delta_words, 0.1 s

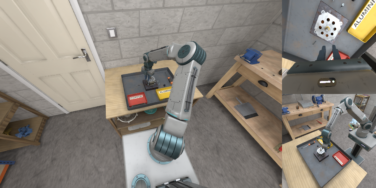R 58 614 651, -1 100 0, 75 0 -67, 22. Base. Camera 756, 0 79 61, 100 0 0

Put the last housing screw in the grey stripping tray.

R right 9 near 6 ccw 10 B500500500
